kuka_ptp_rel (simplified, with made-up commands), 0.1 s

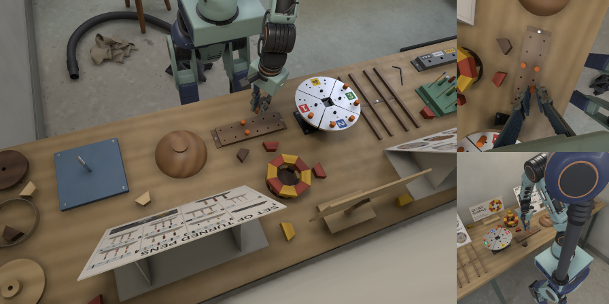R joints -33 24 -34 128 24 34 41, 398 16 916, 0 0 -100, -87 -50 0, 15. Torso joints 377. Base. Camera 855 -318 1662, -40 22 -89, 34 94 8

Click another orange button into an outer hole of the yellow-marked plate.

PTP_REL {A1 -3.52, A2 -2.29, A3 -1.27, A4 -0.68, A5 -2.66, A6 2.45, A7 4.52}
GRIP(0.0)
